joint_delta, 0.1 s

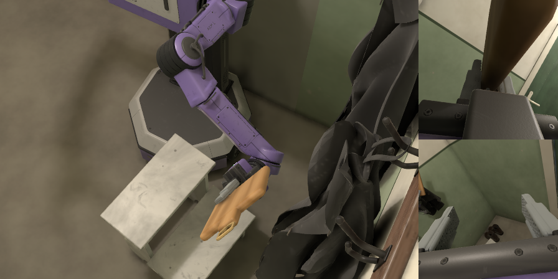R joints 142 91 62 107 124 51 -35, 540 -331 1215, 69 69 -20, 63 -72 -29, 94. L joints 115 -6 -54 102 -128 -131 -50, 590 499 1146, 86 -8 50, -29 -89 36, 22. Torso joints 700. Camera 958 698 2366, -36 -23 -90, -48 88 -3

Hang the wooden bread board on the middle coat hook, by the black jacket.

R500502500501499501500500 L535496451489505536478478
